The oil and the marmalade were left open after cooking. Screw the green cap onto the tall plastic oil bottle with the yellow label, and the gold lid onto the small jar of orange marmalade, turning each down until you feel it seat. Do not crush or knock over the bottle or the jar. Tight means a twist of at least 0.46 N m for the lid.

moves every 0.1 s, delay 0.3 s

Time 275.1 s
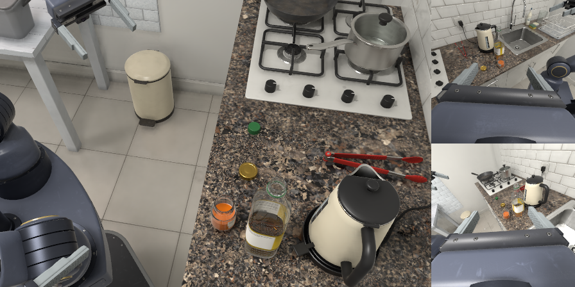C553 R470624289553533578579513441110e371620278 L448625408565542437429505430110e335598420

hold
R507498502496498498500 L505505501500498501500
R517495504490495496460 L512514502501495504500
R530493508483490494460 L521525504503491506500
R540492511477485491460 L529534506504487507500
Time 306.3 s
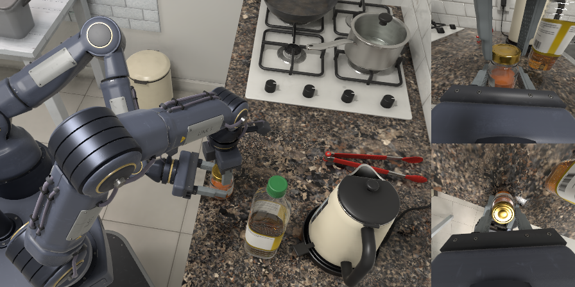C553 R506696375500600500526500403051e461600322 L510707375598517489489500401059e433647439

R499501501500551500500
R499501500500551500500
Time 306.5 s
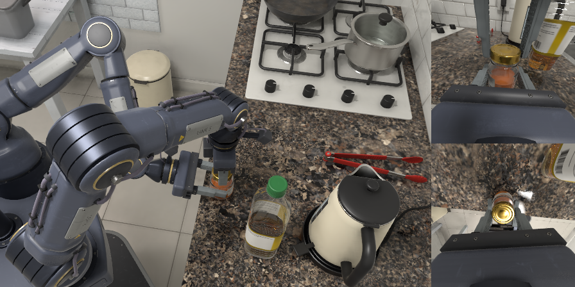C553 R506697375500600500494500400051e460600323 L510707375598518489489500401059e433647439

R499501500500552500500
R499501500500551500500
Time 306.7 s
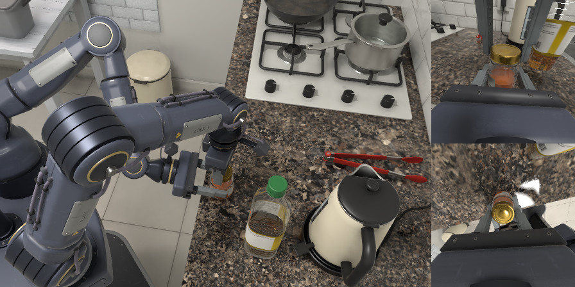C553 R506697375500600500458500409051e459599326 L510707375598518489489500401059e433647439

R499501500500552500500e493499515
R499501500500552501500
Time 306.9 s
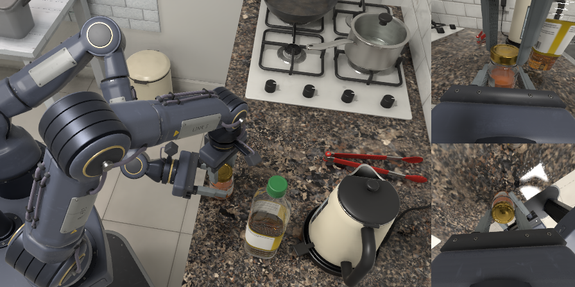C553 R506697375500600500427500432051e458599327 L510707375598517489489500401059e433647439

R499501500500551500500
R499501500500551500500
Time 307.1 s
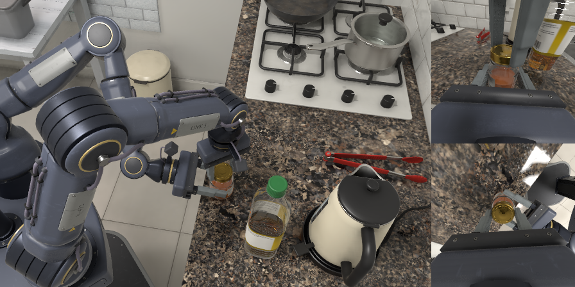C553 R506697375500600500406500465051e456598329 L510707375598517489489500401059e433647439

R499501500500553500500
R499501500500552500500e492501517
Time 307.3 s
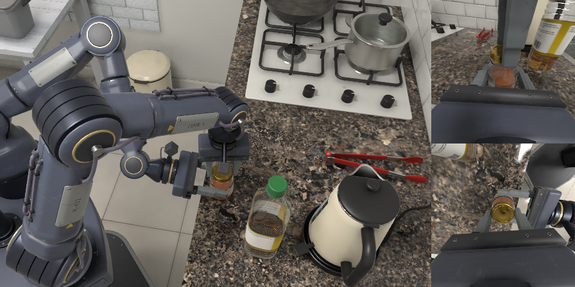C553 R506697375500600500400500502051e454598332 L510707375598518489489500401059e433647439

R499501500501551500500
R499501500501552500500
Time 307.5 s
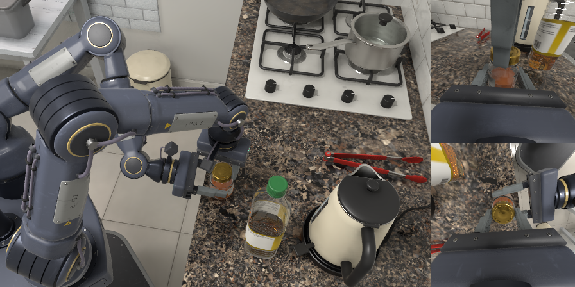C553 R506697375500600500409500541051e452598334 L510707375598518489489500401059e433647439

R499501500500552500500
R499501500500551500500e490504521
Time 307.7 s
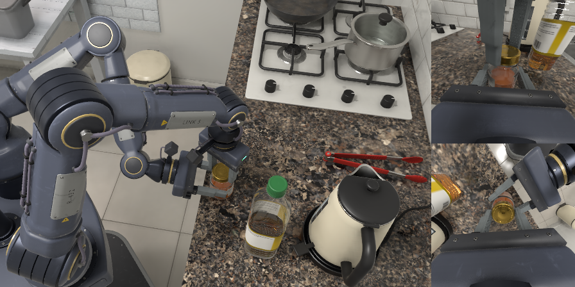C553 R506697375500600500430500572051e450598337 L510707375598517489489500401059e433647439

R499501500501552500500
R499501500501552500500
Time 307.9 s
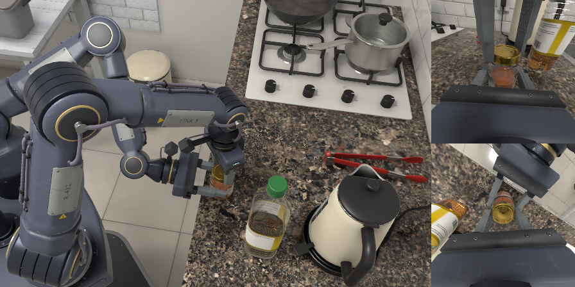C553 R506697375500600500463500593051e448598340 L510707375598517489489500401059e433647439

R499501500500552500500
R499501500500551500500e490507524
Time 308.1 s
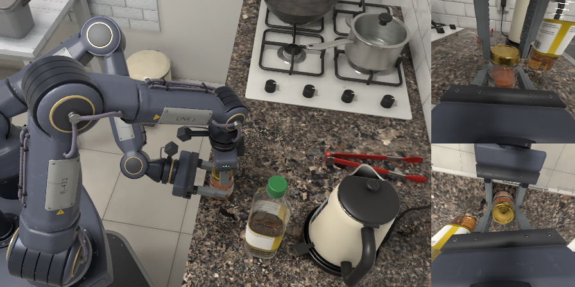C553 R506697375500600500501500600051e446598344 L510707375598517489489500401059e433647439

R499501500500550500500
R499501500500545499500
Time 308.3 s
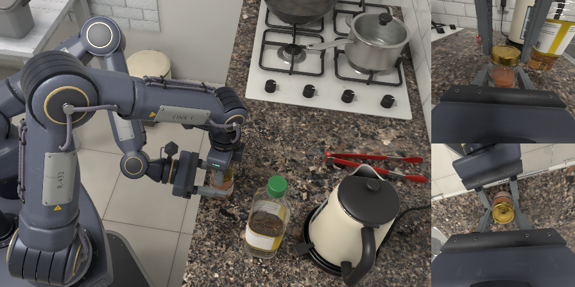C553 R506697375500600500539500592051e444599348 L510707375598517489489500401059e433647439

R499501500500540499500
R499501500501533500500
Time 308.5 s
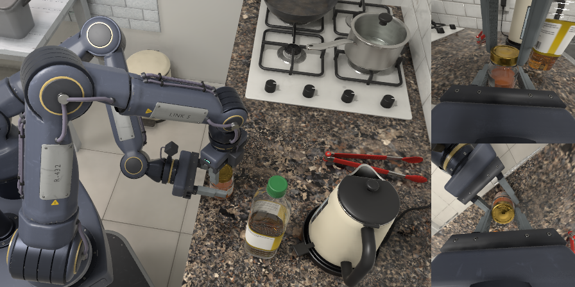C553 R506697375499600500570501571051e441601353 L510707375598517489489500401059e433647439

R499501500501526499500
R499501500500516499500
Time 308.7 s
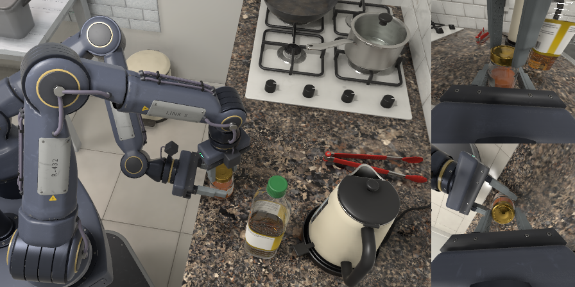C553 R506697375500600500589500546051e439602357 L510707375598517488487500401059e433647439

hold
hold
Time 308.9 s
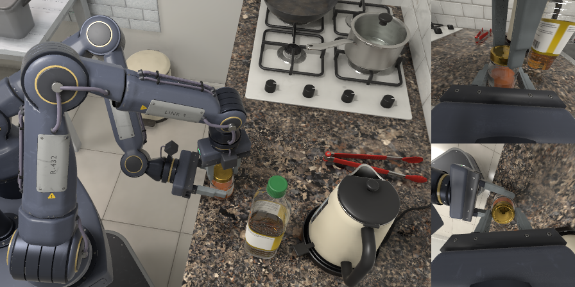C553 R506697375500600500596500528051e438603360 L510707375598517486486500401059e433647439

R499500499500504500525
hold
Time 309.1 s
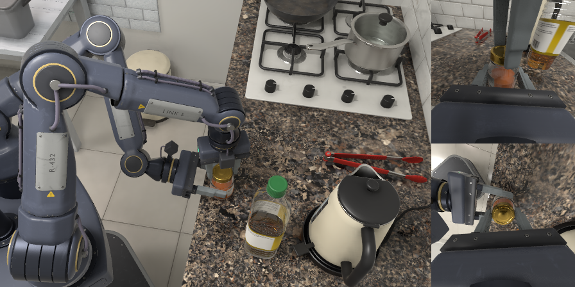C553 R506697376500600500598500520051e437604361 L510707375598517487486500401059e433647439

hold
R499500499
hold
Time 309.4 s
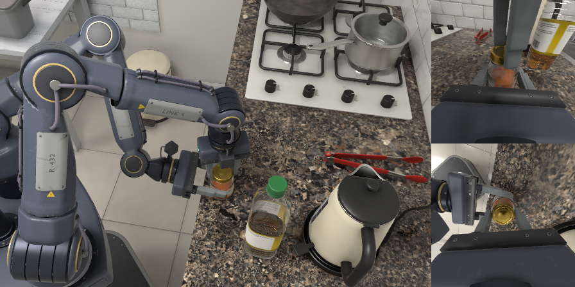C553 R506697376500600500598500520051e437604361 L510707375598517486486500401059e433647439

hold
R499498500
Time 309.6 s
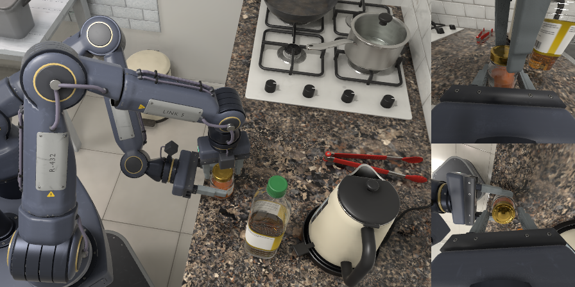C553 R506698376500600500598500518072e437604361 L510707375598517489489500401059e433647439

R499489500
R499477499e493496496
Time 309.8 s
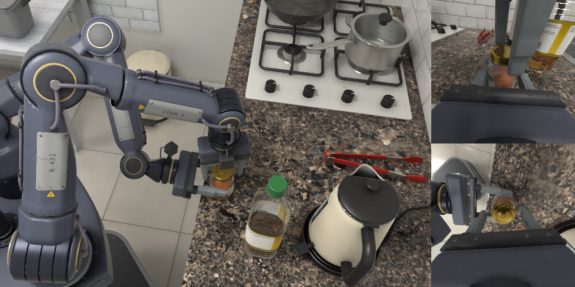C553 R506698375500600500599500517076e437604361 L510707375598517489489500401059e433647439

R497464499502500497500e484491489
R496455498504500493500 L499498499
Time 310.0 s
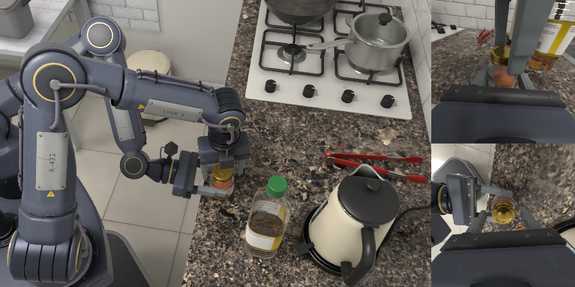C553 R506697375500600500599500517076e437604361 L510707375598517489489500401059e433647439

R492456495508500487500 L499492498
R490462494511500482500 L499484494500501500500
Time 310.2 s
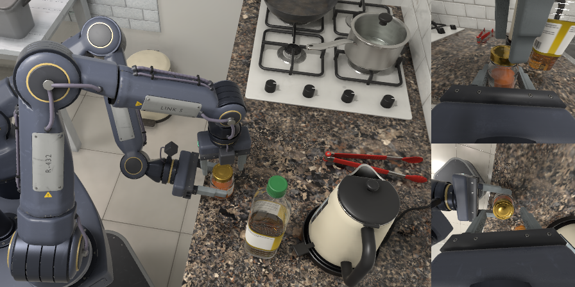C553 R506691375501600501599499517076e435603360 L510707375598517489489500401059e433647439

R490473494510500484500 L498483483500503499500
R493482496507500489500 L498487472500505499500
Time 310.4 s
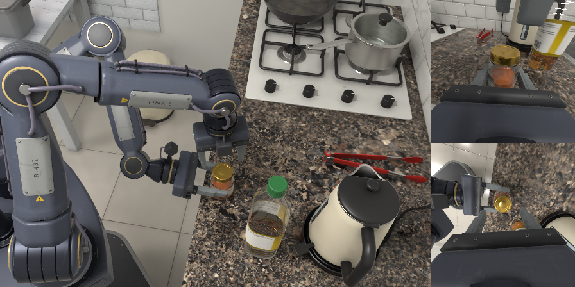C553 R505680375508600506598491517076e430600355 L510707375598518489489500401059e433647439

R497491498503500494500 L499493463500507500500
L498498460500508500500
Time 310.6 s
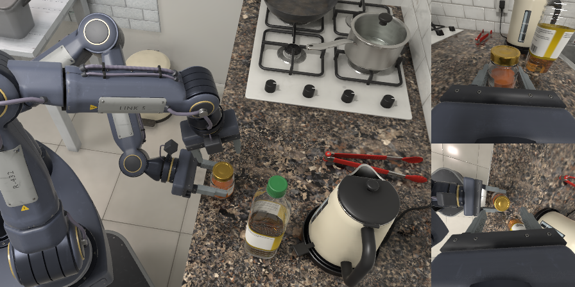C553 R503673373521597515596477515076e420595345 L510703373598518488488500401059e432645438

L498506470500506500500
L498511480500504499500e508509489
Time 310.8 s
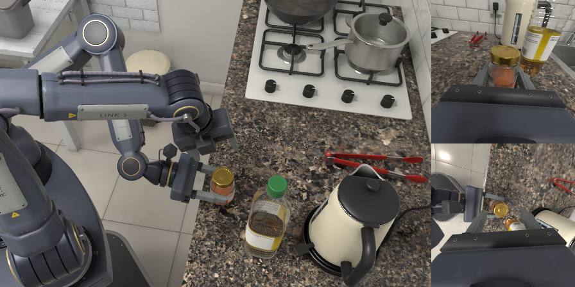C553 R502670373527594520594470514076e414593339 L510701366597517483483500401059e433644436

L498513489500502499500
L498511495500501500500
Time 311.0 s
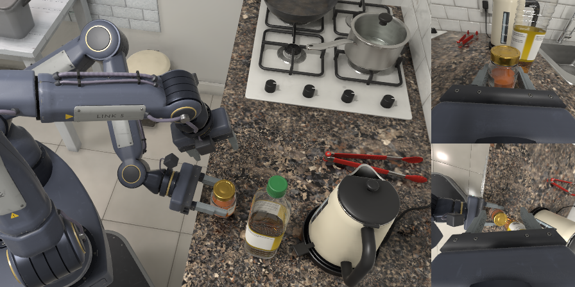C553 R502670372528594520594469514076e413593338 L510702357596518478478500403059e436645432

hold
L499501501
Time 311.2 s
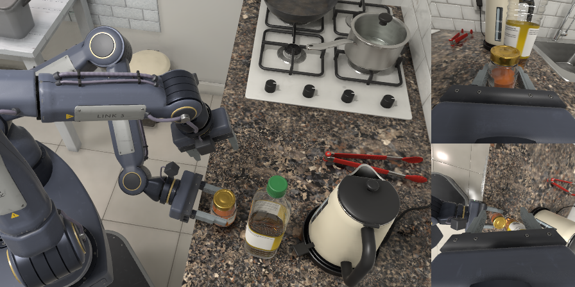C553 R502670372528594520594469514076e413594338 L510705354595517476475500403059e438647429

hold
R499499500
